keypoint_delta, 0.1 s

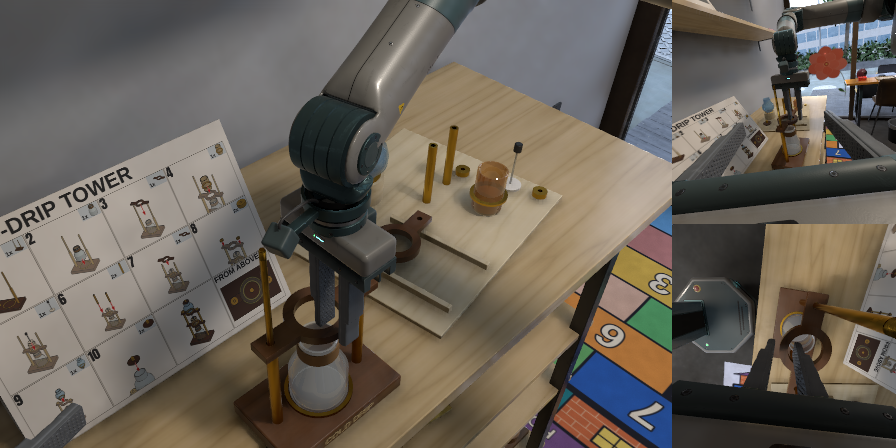R 4 619 520, 1 100 0, -69 1 73, 30. L -156 499 279, 46 10 88, 89 0 -46, 128. Camera 1611, 0 67 75, 100 -1 0

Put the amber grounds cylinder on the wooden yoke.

R511468487494500498497499501
